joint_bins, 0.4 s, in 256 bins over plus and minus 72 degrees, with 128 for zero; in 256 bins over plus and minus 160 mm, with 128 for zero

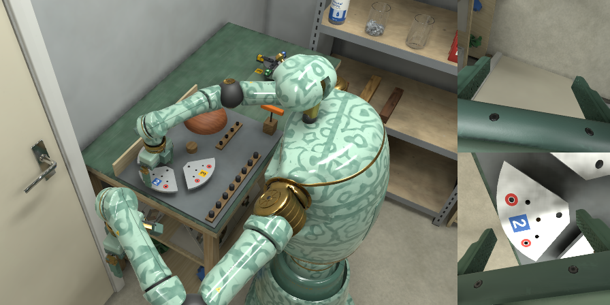R joints 92 -8 -79 59 116 -118 -66, 537 83 71, 0 -1 -100, -14 -99 1, 107. L joints 64 75 -33 113 151 -149 94, 422 420 168, -1 0 -100, -1 100 0, 110. Torso joints 247. Base. Camera -15 859 1178, 25 -63 -74, -92 -39 2

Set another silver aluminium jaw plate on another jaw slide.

124 128 127 128 123 132 125 249 128 128 128 128 128 128 128 255 128 128 128 128
